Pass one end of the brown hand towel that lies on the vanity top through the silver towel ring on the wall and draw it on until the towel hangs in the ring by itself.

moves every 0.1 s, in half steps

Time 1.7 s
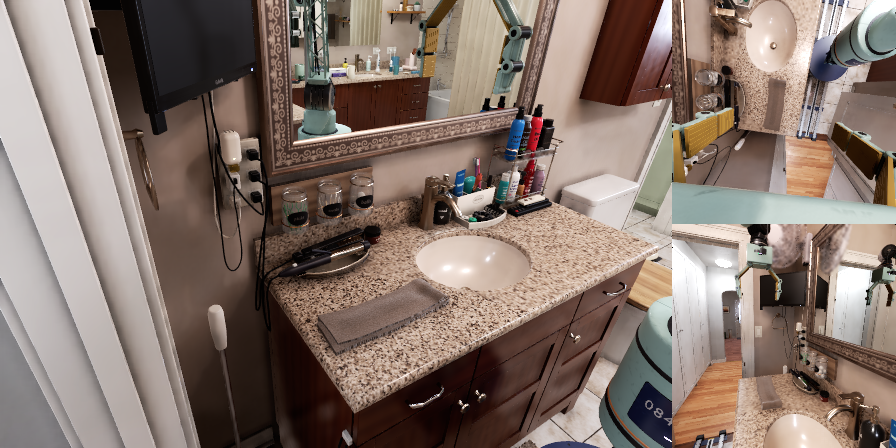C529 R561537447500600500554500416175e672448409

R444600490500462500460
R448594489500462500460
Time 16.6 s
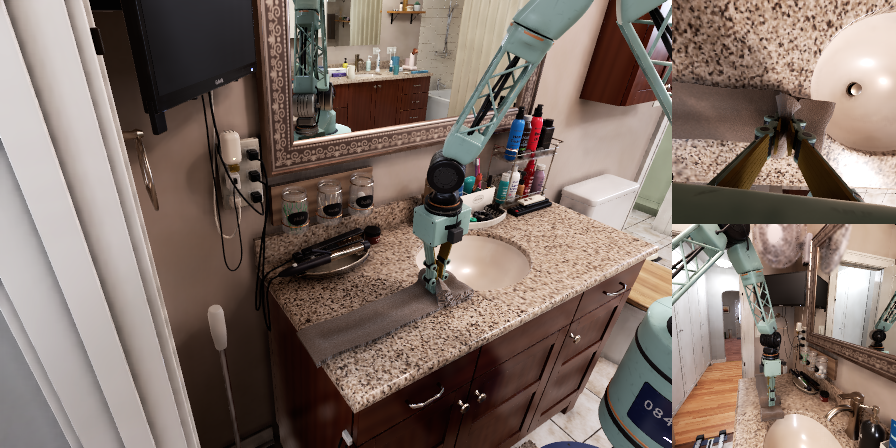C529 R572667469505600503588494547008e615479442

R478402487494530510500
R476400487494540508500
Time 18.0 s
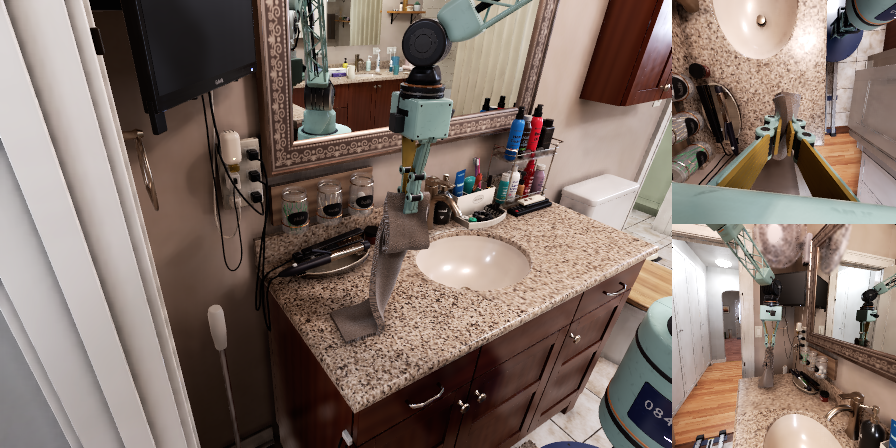C529 R544600456499600496524496403007e642459422

R433440470490582500500
R433440470490582500500
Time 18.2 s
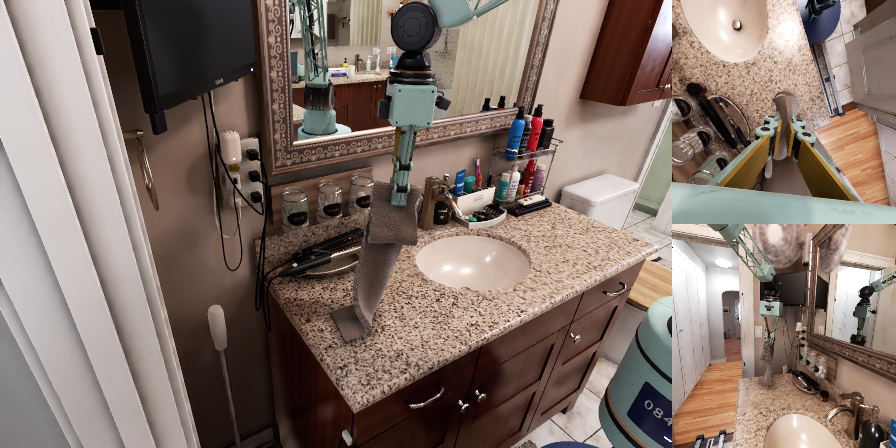C529 R537594453498600493493493400007e640460421

R435440470490580502500
R431442470488580504500
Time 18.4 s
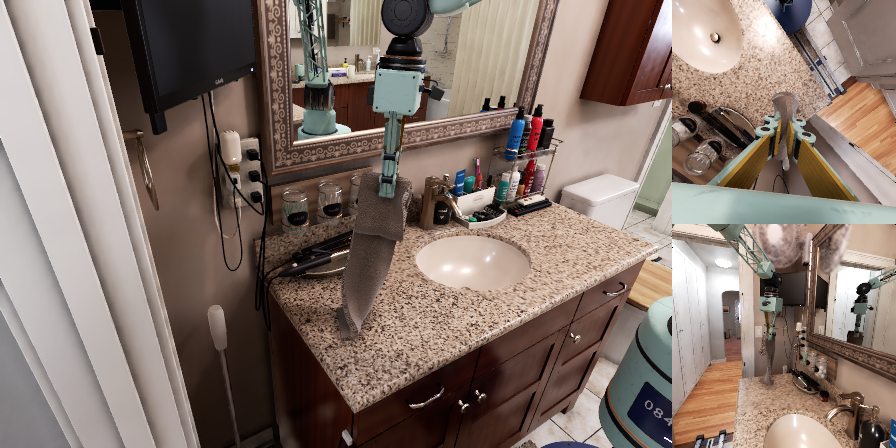C529 R530587449495600492465490407007e638461420

R423444470486580508500
R411454468482570516500
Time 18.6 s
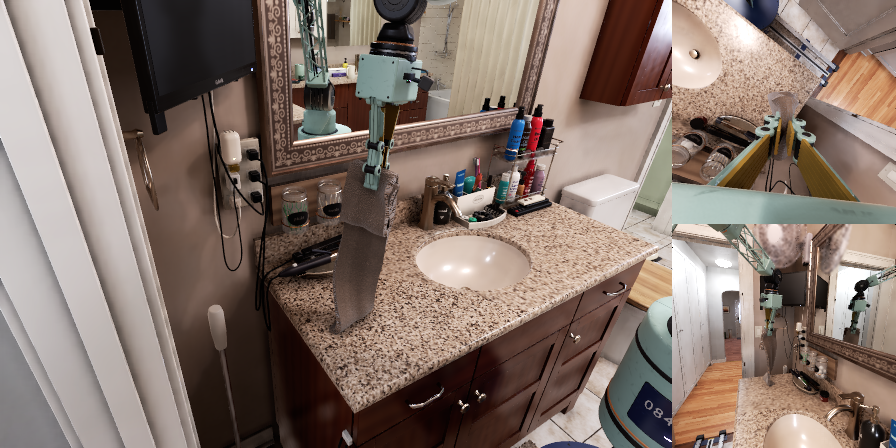C529 R521582446489599489440485421007e637461420

R403468467479558527500
R397482469477546535500
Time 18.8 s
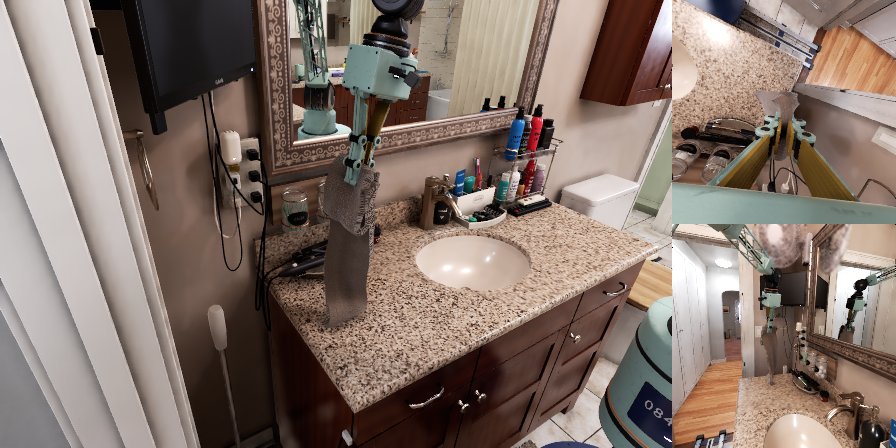C529 R511579442478596485428474436007e636461420

R391490469477540543500
R389492471477538547500
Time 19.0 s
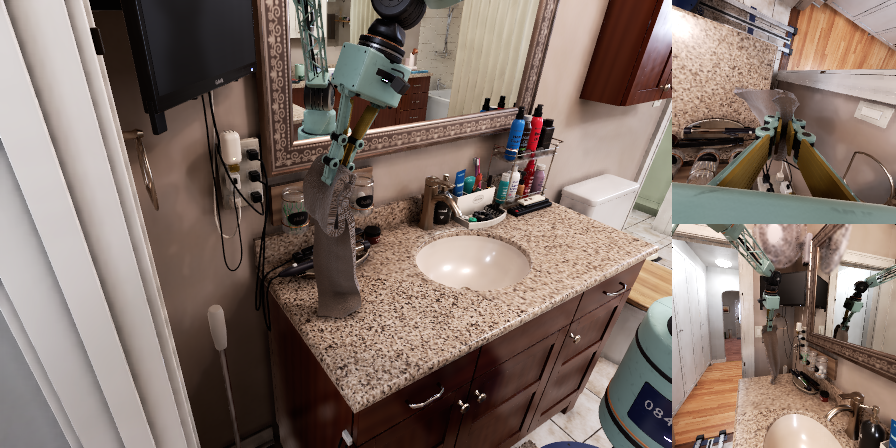C529 R499578439463591482425459448007e636461419

R391492471477536547500
R403492477481534543500
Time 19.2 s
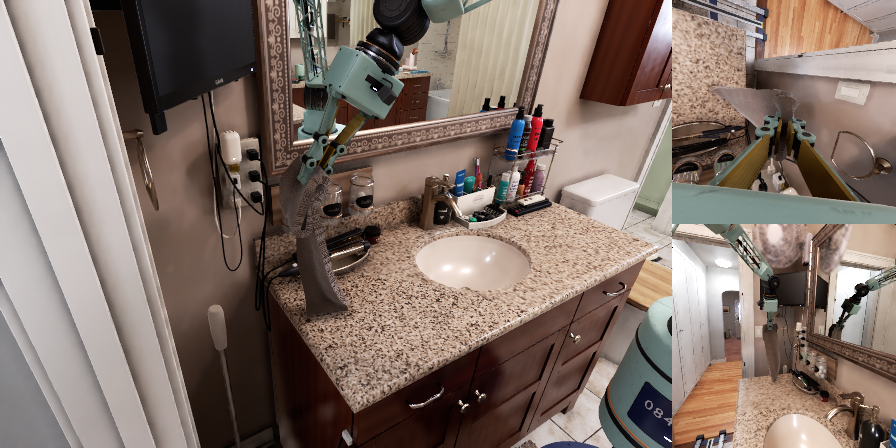C529 R487577436448583481426445462007e636462419

R419494480483528536500
R429494482485526534500
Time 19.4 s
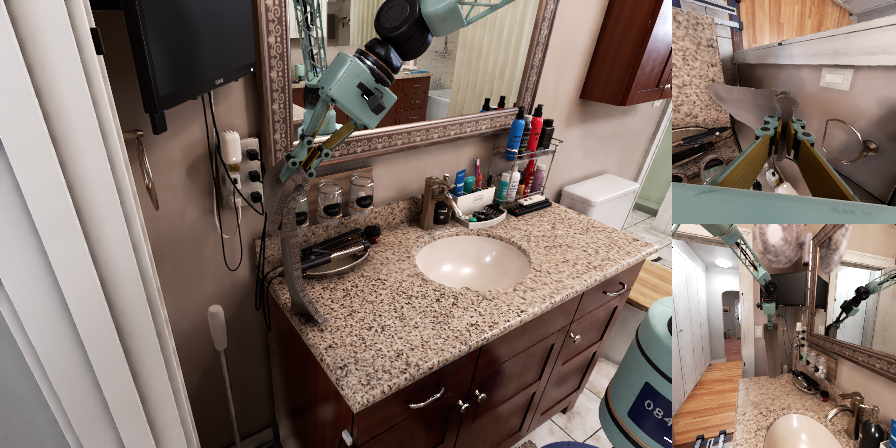C529 R479576433437576482429435472007e635462418

R438496486489522530500
R452496489491518524500
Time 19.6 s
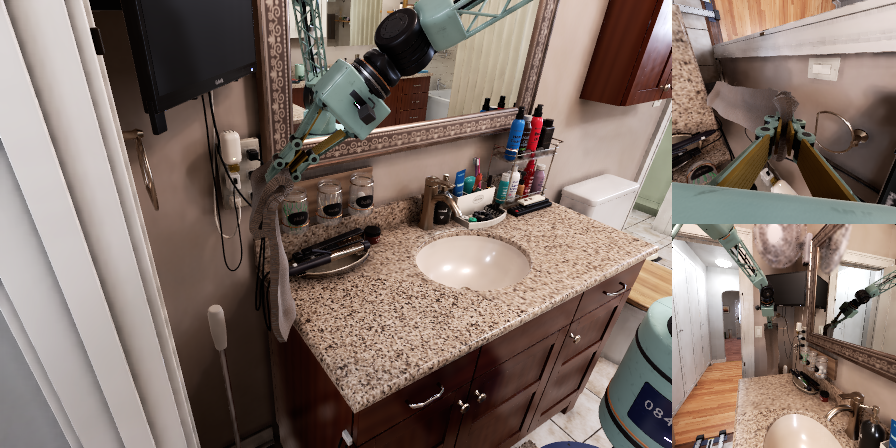C529 R473576432429569485434428480007e634462417

R460494493493514518500
R462496491492512518500
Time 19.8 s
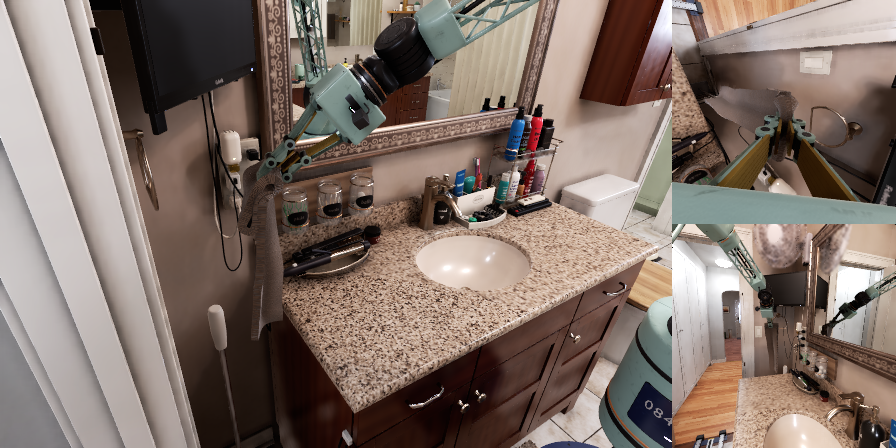C529 R469576431425565486437424485007e632463416

R462498489493512518500
R470498495494512514500
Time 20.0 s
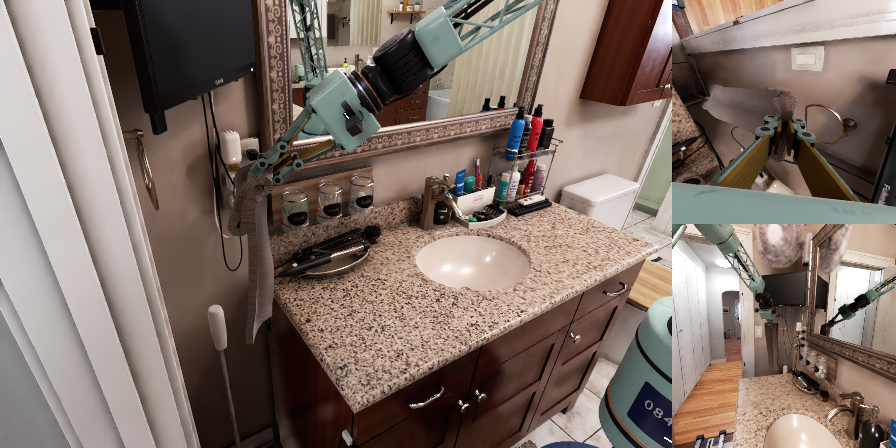C529 R465576430421560488441420490007e631464416

R480496497496508510500
R490498496
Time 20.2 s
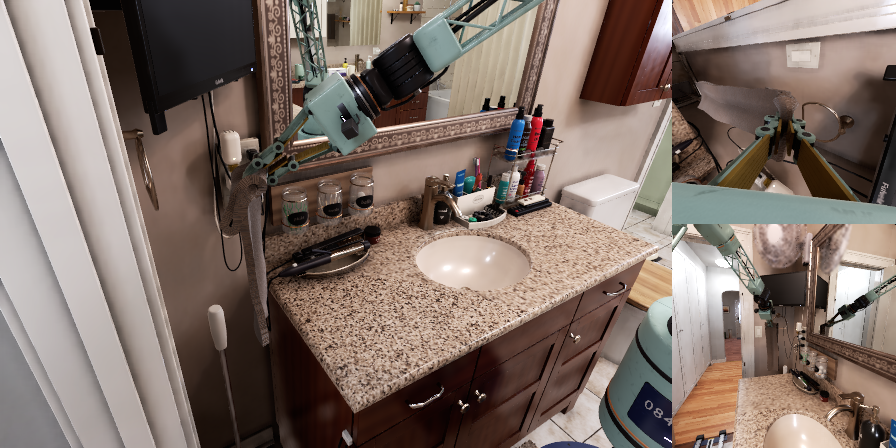C529 R463576429419558489443418492007e629464415

R496498500498502502500
hold
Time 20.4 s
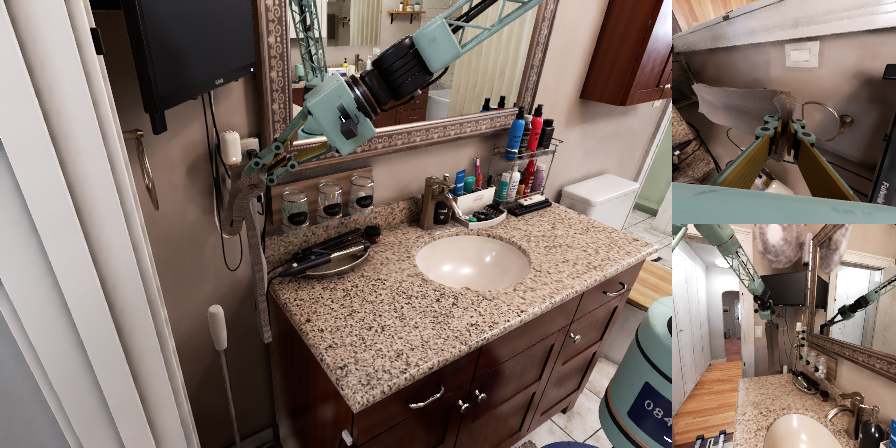C529 R463576430419558489443418492007e629464415

hold
R500500500500500502500
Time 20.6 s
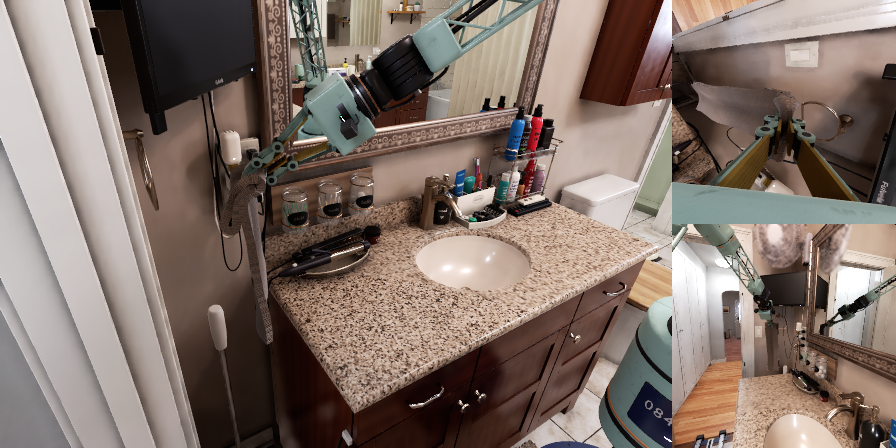C529 R463575430419558489443418492007e629464415

hold
hold
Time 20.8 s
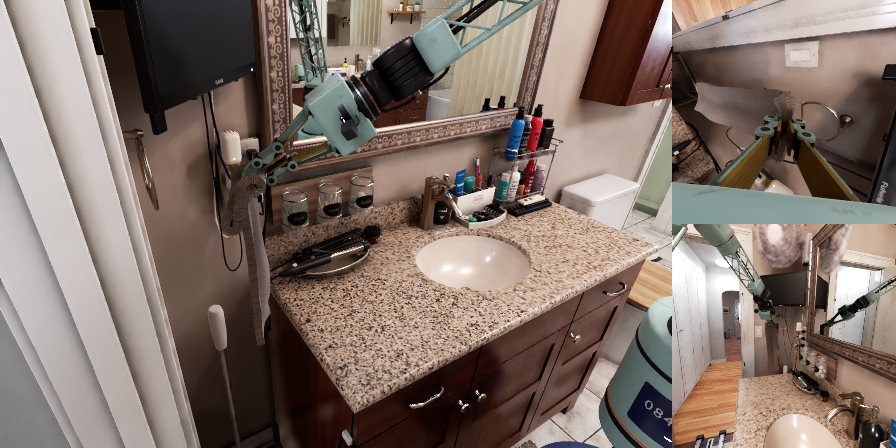C529 R463576429419557489443418492007e629464415

hold
hold
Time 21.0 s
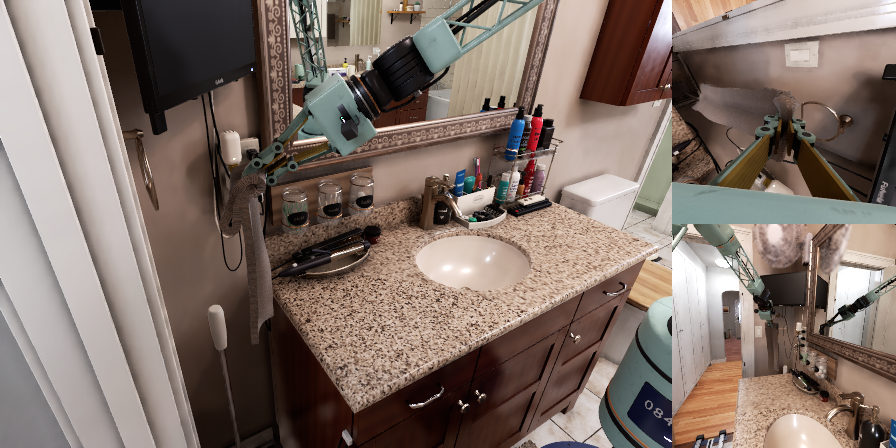C529 R463576429419557489443418492007e629464415

hold
hold
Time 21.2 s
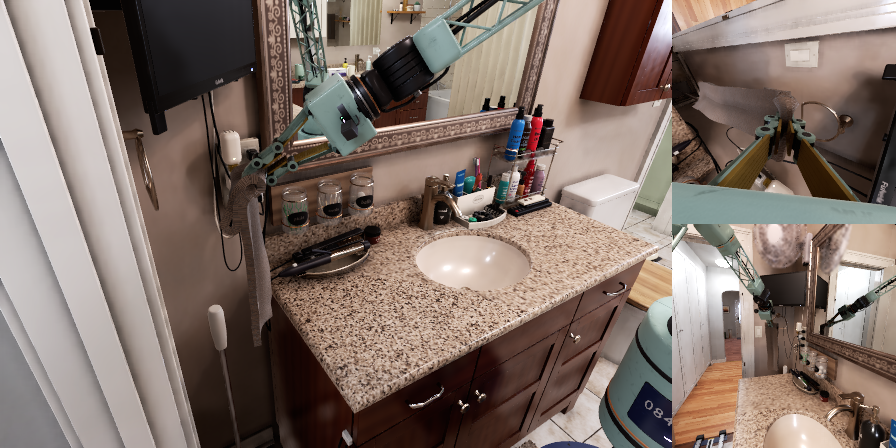C529 R463576429419557489443418492007e629464415

hold
hold
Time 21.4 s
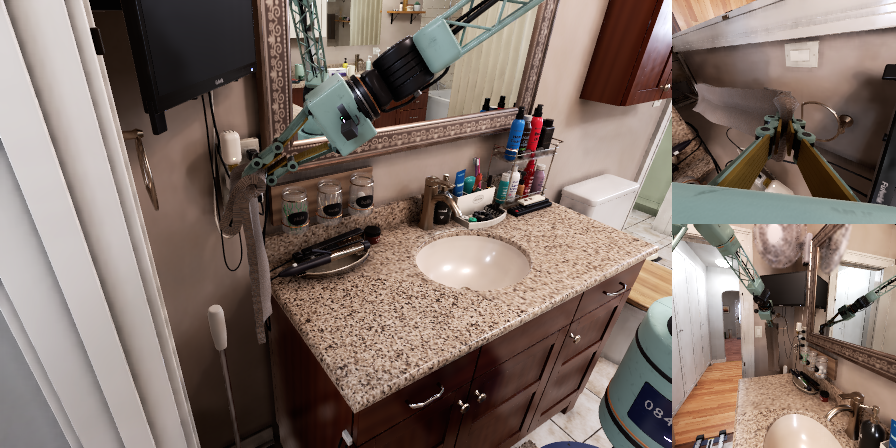C529 R463576429419557489443418492007e629464415

hold
hold
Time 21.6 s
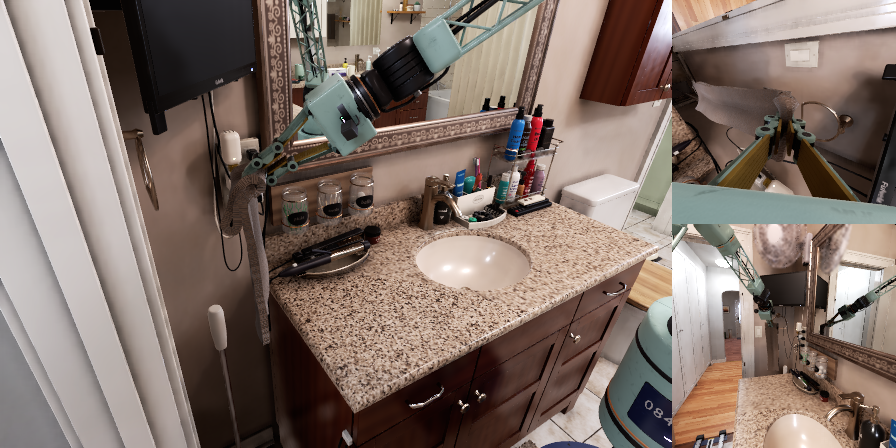C529 R463576429419557489443418492007e629464415

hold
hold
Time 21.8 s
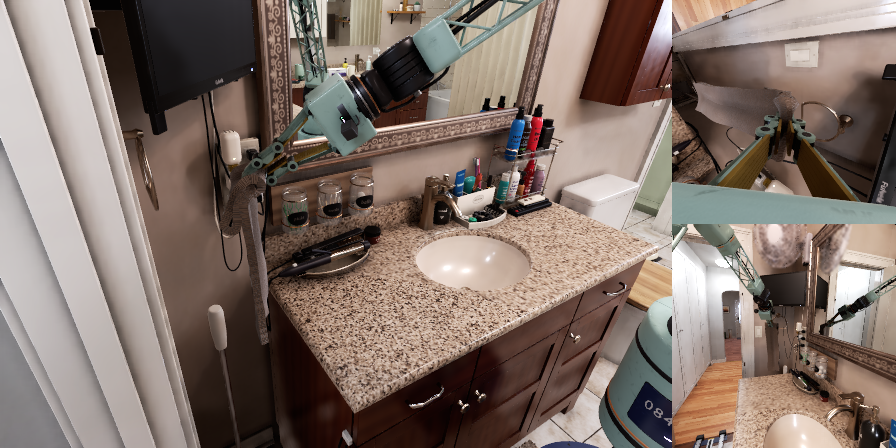C529 R463576429419557489443418492007e629464415

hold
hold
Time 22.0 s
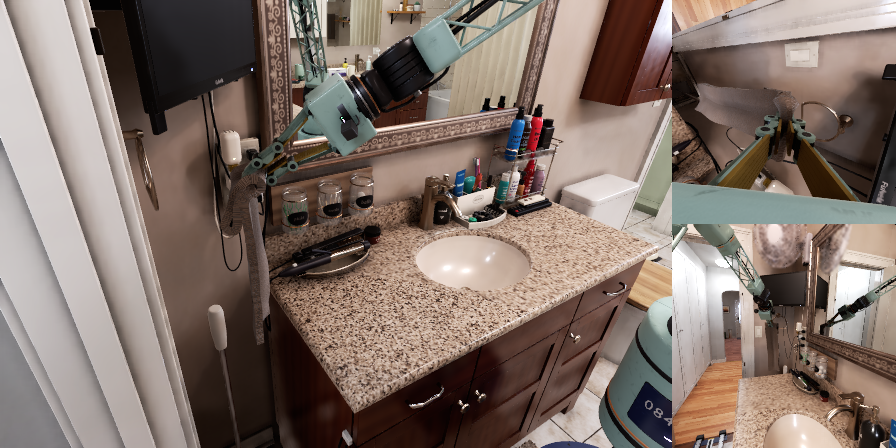C529 R463576429419557489443418492007e629464415

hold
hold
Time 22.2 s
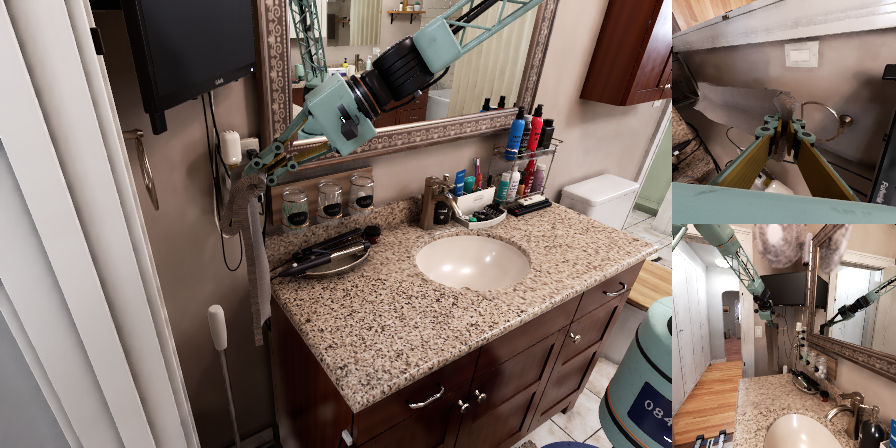C529 R463576429419557489443418492007e629464415

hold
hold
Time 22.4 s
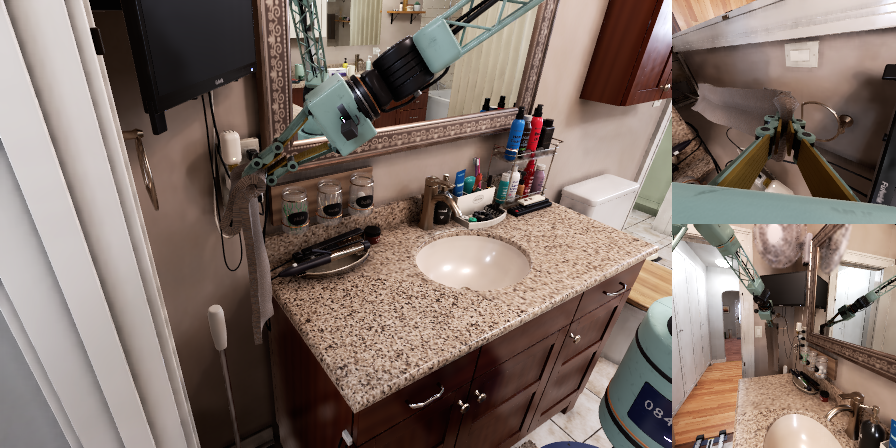C529 R463576429419557489443418492007e629464415

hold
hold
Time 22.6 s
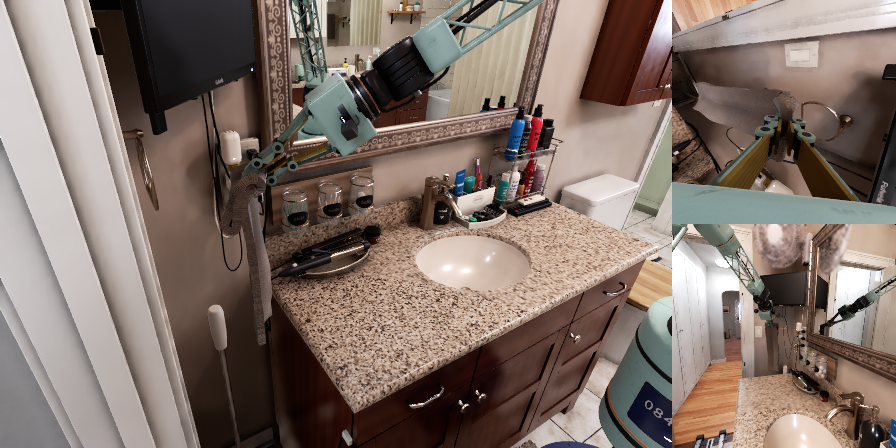C529 R463576429419557489443418492007e629464415

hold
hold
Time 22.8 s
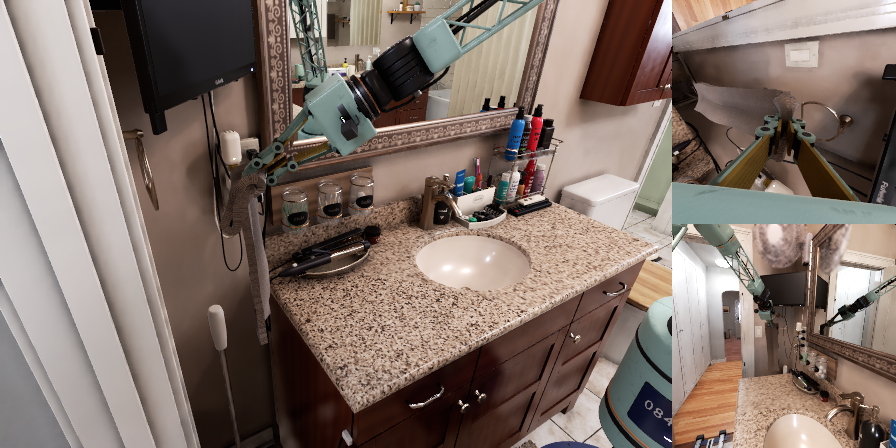C529 R463576429419557489443418492007e629464415

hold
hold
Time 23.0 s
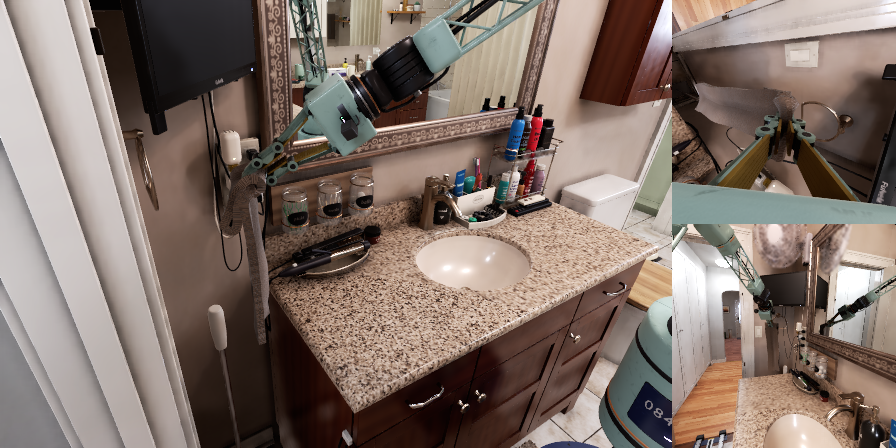C529 R463576429419557489443418492007e629464415

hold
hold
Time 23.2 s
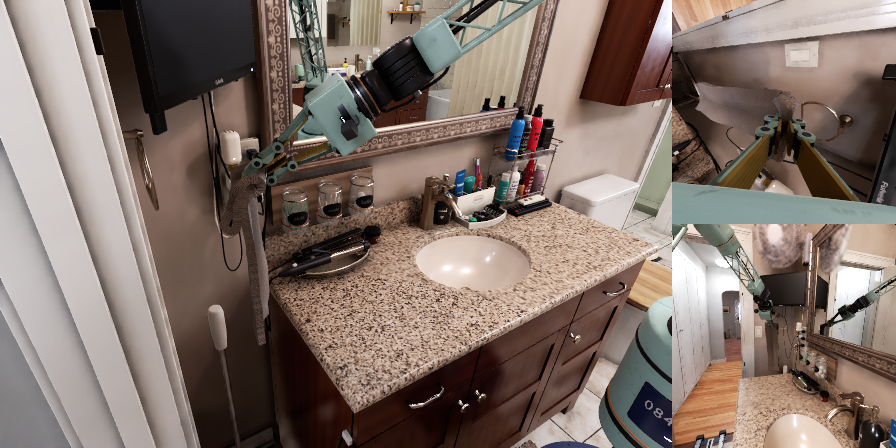C529 R463576429419557489443418492007e629464415

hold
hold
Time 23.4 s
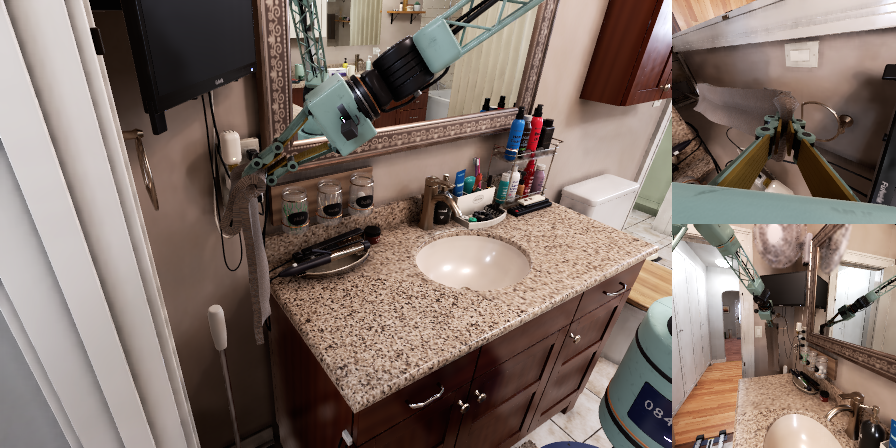C529 R463576429419557489443418492007e629464415

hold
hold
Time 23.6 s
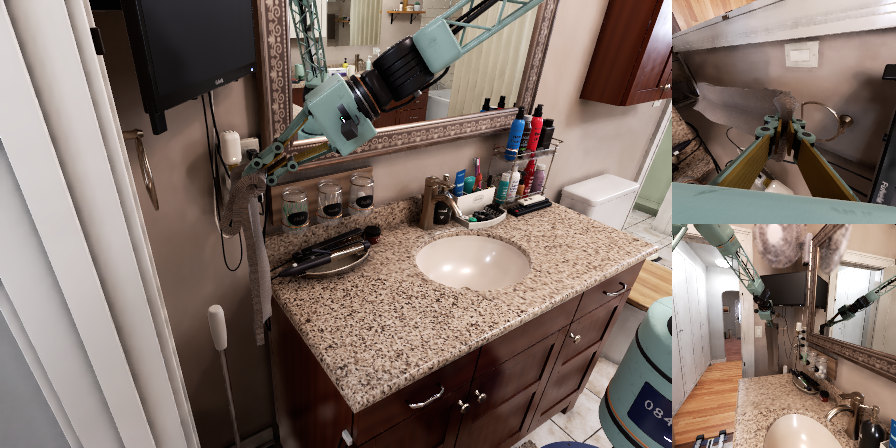C529 R463576429419557489443418492007e629464415

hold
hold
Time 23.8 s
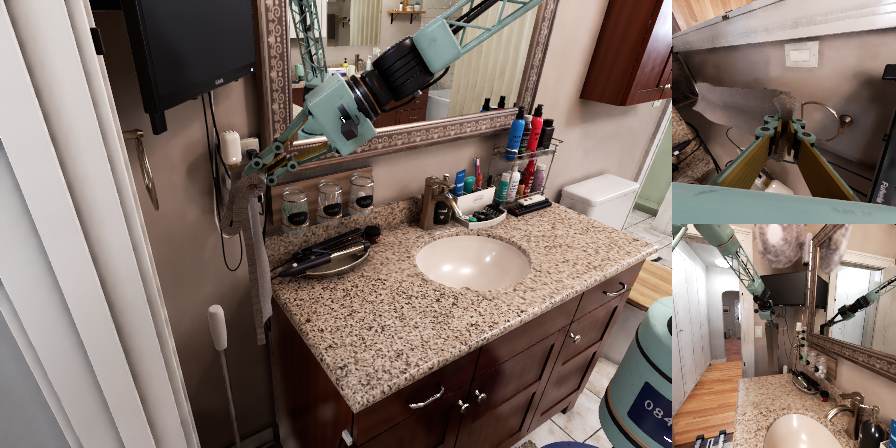C529 R463576429419557489443418492007e629464415

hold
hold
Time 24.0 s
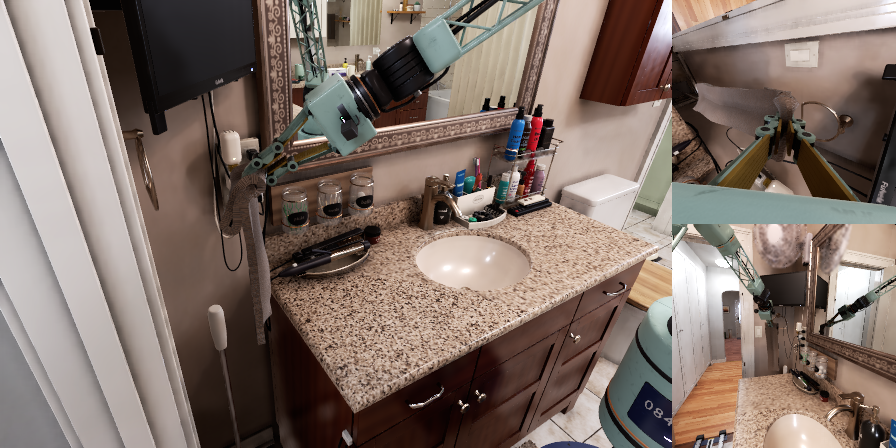C529 R463576429419557489443418492007e629464415

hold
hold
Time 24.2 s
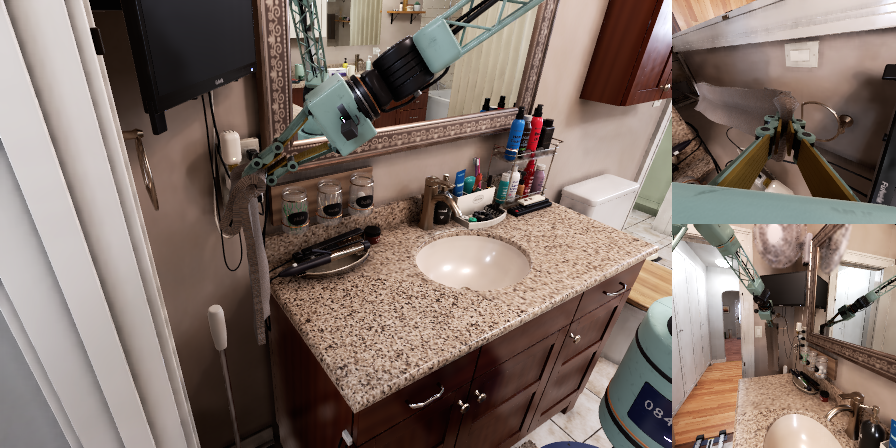C529 R463576429419557489443418492007e629464415

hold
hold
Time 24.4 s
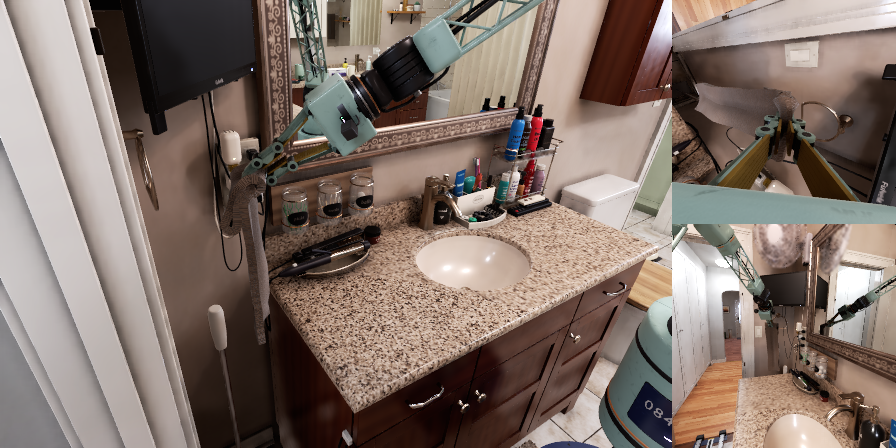C529 R463576429419557489443418492007e629464415

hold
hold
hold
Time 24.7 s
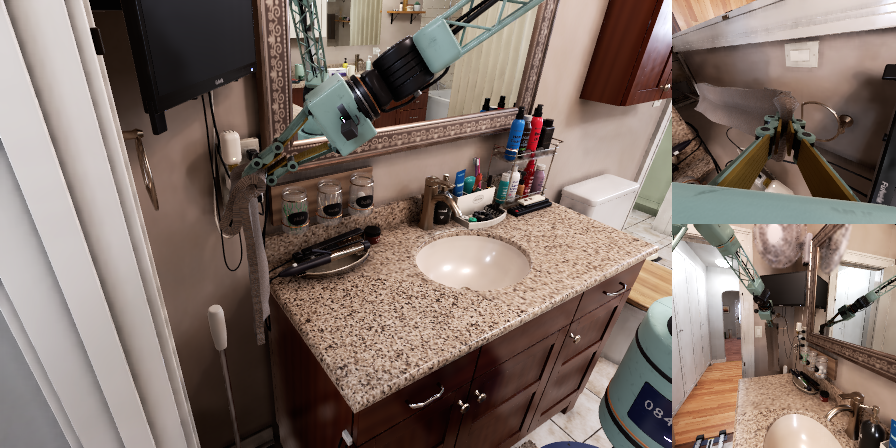C529 R463576429419557489443418492007e629464415

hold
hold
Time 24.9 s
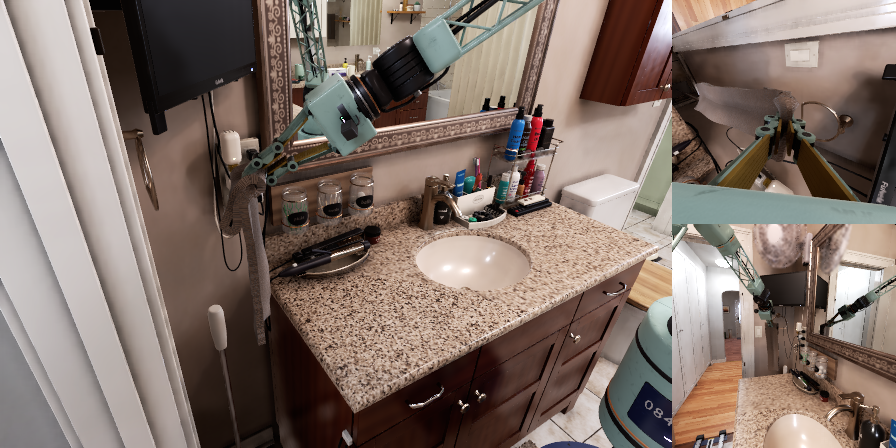C529 R463576429419557489443418492007e629464415

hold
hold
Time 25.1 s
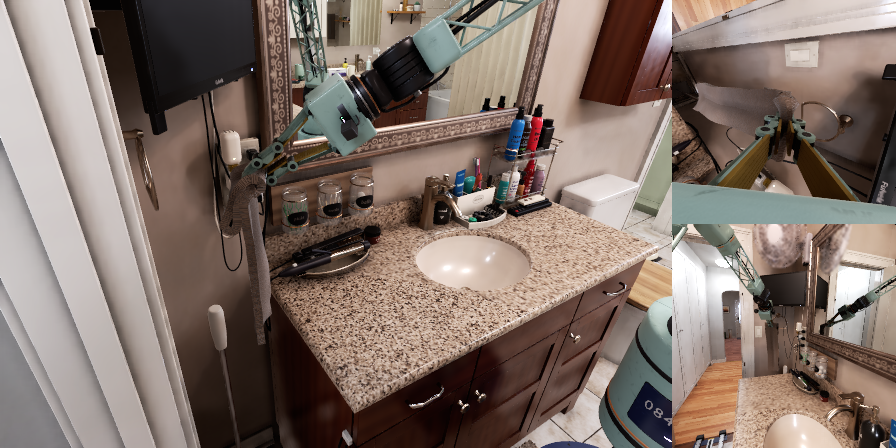C529 R463576429419557489443418492007e629464415

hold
R488496502498502508500
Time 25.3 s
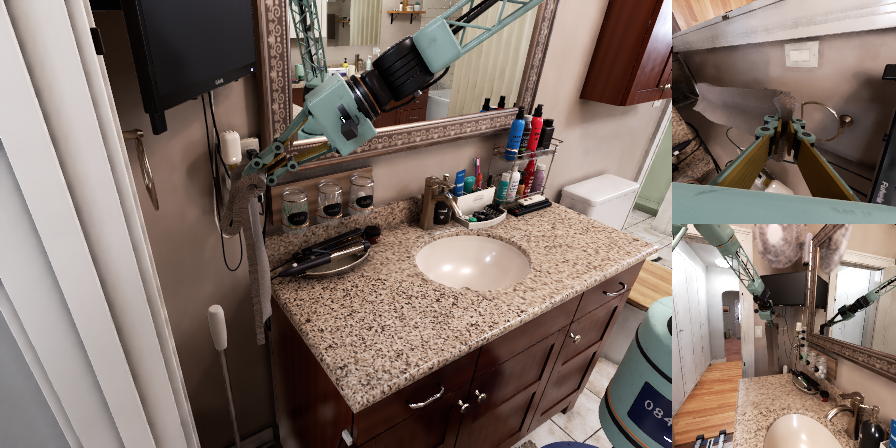C529 R463575429418557489444418492007e629464415

R476492505496502514500
R468492507496502518500
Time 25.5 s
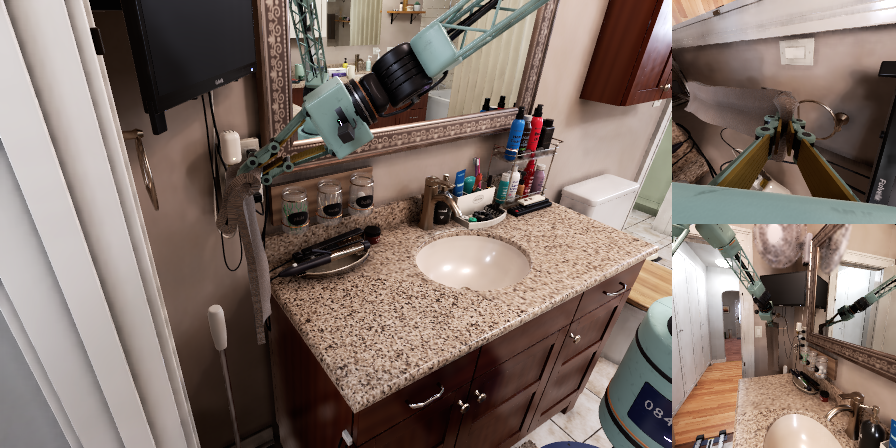C529 R460575430416552489448415494007e628465416

R468488507498502518500
R466486507499502522500
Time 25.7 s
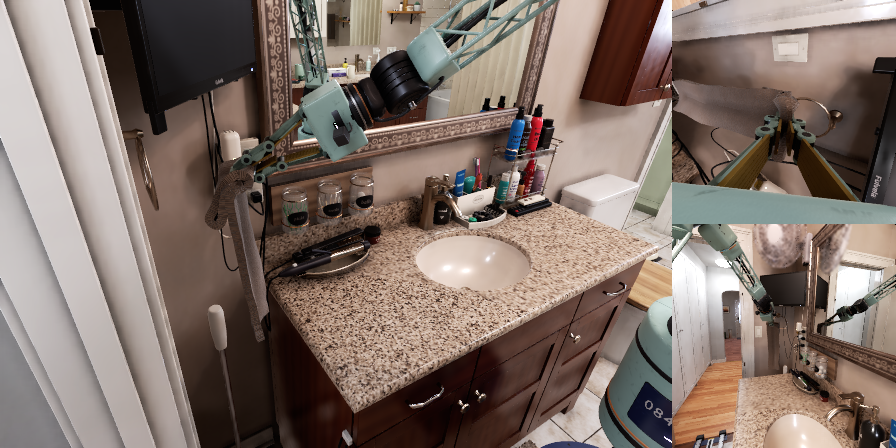C529 R457574430412547490453412494007e626466416

R458486509497502526500
R452486511497502530500
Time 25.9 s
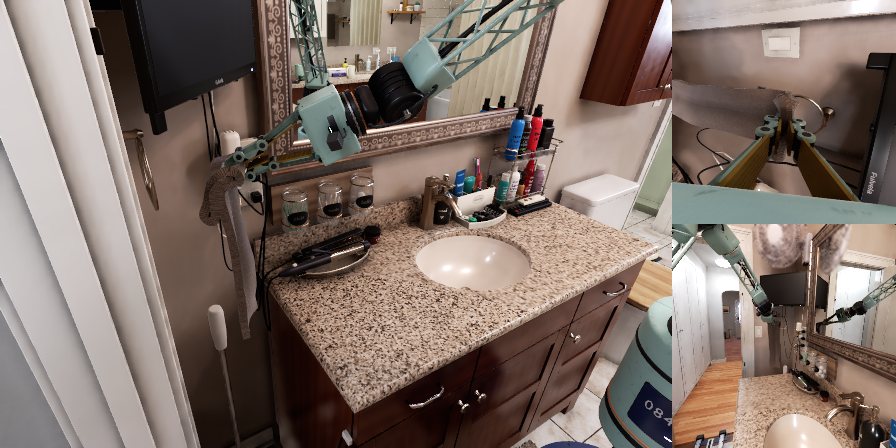C529 R452572432408539490461408496007e622468417

R444482514497504534500
R440480514497504536500
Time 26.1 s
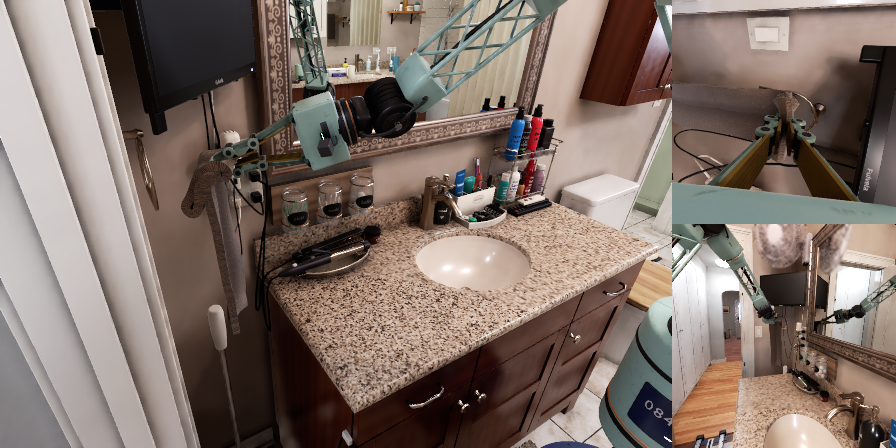C529 R446570433405528490472404497007e618472419

R436482514497504536500
R438482512497504536500
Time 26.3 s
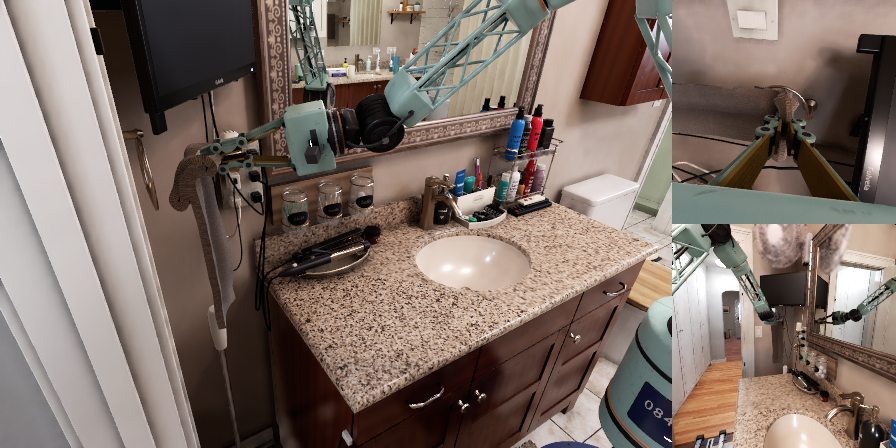C529 R439568434402517491483401498007e611476420

R438486504497504530500
R438492498497502524500
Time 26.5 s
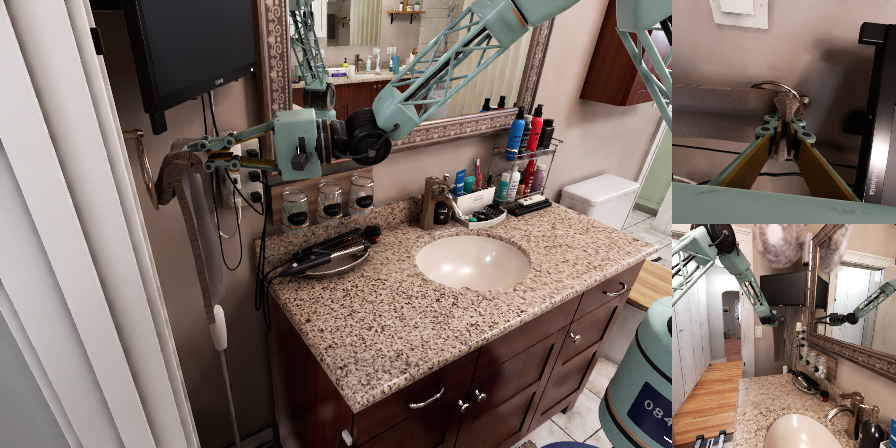C529 R432567435401508492492400499007e605481421

R440494492498500516500
R442498490498500510500
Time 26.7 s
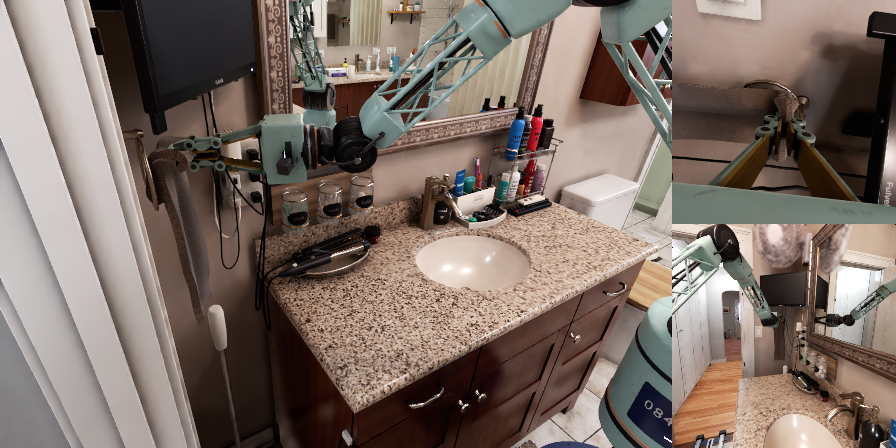C529 R426567434400504492496400500007e599486421

R444498486
R444500486
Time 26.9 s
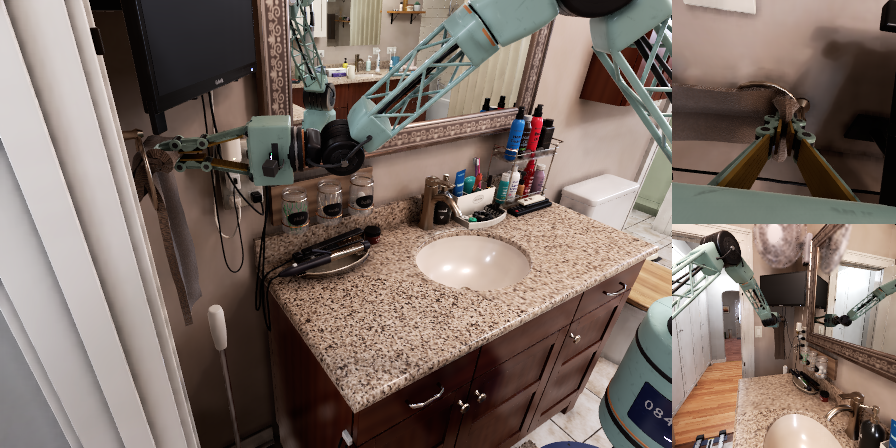C529 R419567433400503492497400500007e595490421

R450500487500502504500
R460500487
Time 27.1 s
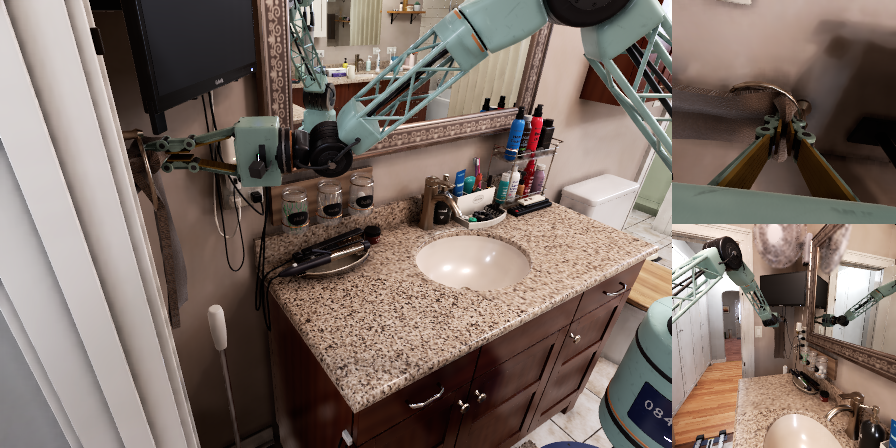C529 R414567432400502493498400500007e591493420

R466502485
R470500487
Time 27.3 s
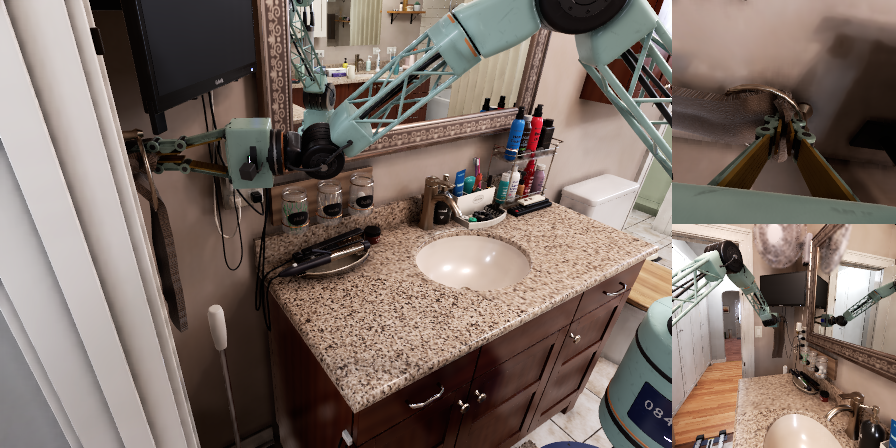C529 R411567431400502493498400500007e589495419

R480504491500500500500
R492508496500500496500
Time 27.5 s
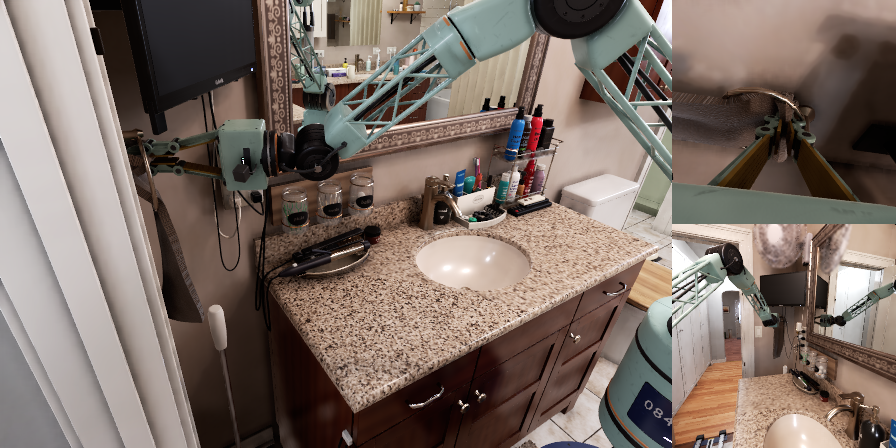C529 R409568430400503493497400500007e588496419

R504518502500500488500
R508532506501500478500
